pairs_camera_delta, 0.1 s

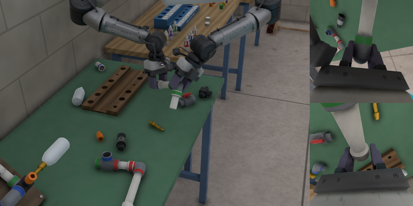R 12 -76 1553, 4 93 37, -79 26 -56, 40. L 85 -65 1454, -52 79 33, 77 26 58, 34. Base. Camera 1730, -3 -84 -53

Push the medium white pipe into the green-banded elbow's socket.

R: position x=-1 y=+0 z=+1 rotation rx=-0.4 ry=-0.1 rz=-0.3 grip=+13 | L: position x=+1 y=+0 z=-1 rotation rx=+0.1 ry=+0.0 rz=+0.1 grip=-34 | base forward=+0 left=+0 turn_left=+0.0
